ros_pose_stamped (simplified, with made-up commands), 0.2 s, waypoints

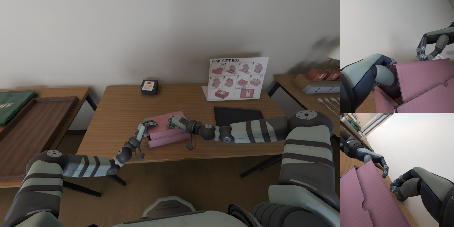R 489 -46 942, 40 48 -78, 50 59 63, 0, tips 12 35 104, 18 42 105, 3 41 105, -10 42 102. L 504 29 915, 42 -84 -33, -64 -2 -76, 16, tips 11 -24 105, 19 -50 105, 2 -56 106, -10 -58 101. Base. Camera 132 -10 1453, 64 -7 -76, -11 -99 0
right_pose: {position: {x: 0.4892, y: -0.0463, z: 0.9420}, orientation: {x: 0.324, y: 0.886, z: 0.313, w: 0.111}}
right_gripper: {position: 0.0000}
right_thumb: {thumb_x: 0.0124, thumb_y: 0.0345, thumb_z: 0.1040}
right_index: {index_x: 0.0176, index_y: 0.0423, index_z: 0.1054}
right_middle: {middle_x: 0.0034, middle_y: 0.0408, middle_z: 0.1048}
right_ring: {ring_x: -0.0101, ring_y: 0.0424, ring_z: 0.1018}
left_pose: {position: {x: 0.5041, y: 0.0293, z: 0.9151}, orientation: {x: 0.422, y: -0.698, z: 0.577, w: 0.047}}
left_gripper: {position: 0.0161}
left_thumb: {thumb_x: 0.0112, thumb_y: -0.0241, thumb_z: 0.1048}
left_index: {index_x: 0.0192, index_y: -0.0497, index_z: 0.1047}
left_middle: {middle_x: 0.0020, middle_y: -0.0558, middle_z: 0.1058}
left_ring: {ring_x: -0.0100, ring_y: -0.0583, ring_z: 0.1014}
base: {forward: 0.0000, left: 0.0000, turn_left: 0.000}

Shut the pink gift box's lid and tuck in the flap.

right_pose: {position: {x: 0.4890, y: -0.0462, z: 0.9420}, orientation: {x: 0.324, y: 0.886, z: 0.313, w: 0.112}}
right_gripper: {position: 0.0003}
right_thumb: {thumb_x: 0.0125, thumb_y: 0.0373, thumb_z: 0.1028}
right_index: {index_x: 0.0177, index_y: 0.0395, index_z: 0.1043}
right_middle: {middle_x: 0.0035, middle_y: 0.0403, middle_z: 0.1041}
right_ring: {ring_x: -0.0103, ring_y: 0.0430, ring_z: 0.1019}
left_pose: {position: {x: 0.4951, y: 0.0644, z: 0.9190}, orientation: {x: 0.433, y: -0.699, z: 0.567, w: 0.051}}
left_gripper: {position: 0.0314}
left_thumb: {thumb_x: 0.0132, thumb_y: -0.0161, thumb_z: 0.1038}
left_index: {index_x: 0.0181, index_y: -0.0592, index_z: 0.1047}
left_middle: {middle_x: 0.0030, middle_y: -0.0618, middle_z: 0.1048}
left_ring: {ring_x: -0.0100, ring_y: -0.0655, ring_z: 0.1024}
base: {forward: 0.0001, left: 0.0000, turn_left: 0.001}
